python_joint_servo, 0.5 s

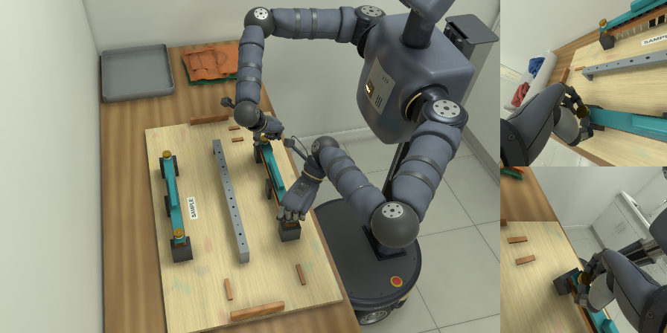R joints 94 14 -112 89 118 -99 -143, 419 -83 100, 0 0 -100, -84 -55 0, 10, tips 17 28 107, 18 63 108, 7 44 67, -9 40 59, -21 39 54. L joints 88 49 -109 135 44 -99 125, 424 214 100, 0 0 -100, -81 -59 0, 10, tips 18 -28 107, 18 -63 108, 6 -44 67, -10 -40 59, -21 -39 54. Torso joints 685. Base. Camera 721 911 1143, -16 -65 -75, -97 23 1
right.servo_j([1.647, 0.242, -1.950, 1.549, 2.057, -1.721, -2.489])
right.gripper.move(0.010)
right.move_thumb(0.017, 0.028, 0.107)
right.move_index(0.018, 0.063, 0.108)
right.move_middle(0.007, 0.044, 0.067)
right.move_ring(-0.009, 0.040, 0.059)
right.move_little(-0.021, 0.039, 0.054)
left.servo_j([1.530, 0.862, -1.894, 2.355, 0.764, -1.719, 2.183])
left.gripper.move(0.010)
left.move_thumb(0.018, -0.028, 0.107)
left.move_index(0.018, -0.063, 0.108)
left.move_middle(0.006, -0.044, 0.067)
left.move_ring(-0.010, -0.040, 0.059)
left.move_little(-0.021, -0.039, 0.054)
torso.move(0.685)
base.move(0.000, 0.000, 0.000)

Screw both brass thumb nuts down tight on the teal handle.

right.servo_j([1.625, 0.487, -1.929, 1.594, 2.277, -1.339, -1.828])
right.gripper.move(0.000)
right.move_thumb(0.018, 0.034, 0.104)
right.move_index(0.019, 0.056, 0.105)
right.move_middle(0.007, 0.044, 0.063)
right.move_ring(-0.010, 0.041, 0.057)
right.move_little(-0.021, 0.040, 0.052)
left.servo_j([1.693, 1.209, -2.079, 2.350, 0.720, -0.879, 1.103])
left.gripper.move(0.000)
left.move_thumb(0.018, -0.033, 0.104)
left.move_index(0.019, -0.057, 0.105)
left.move_middle(0.006, -0.045, 0.063)
left.move_ring(-0.010, -0.042, 0.057)
left.move_little(-0.021, -0.041, 0.052)
torso.move(0.686)
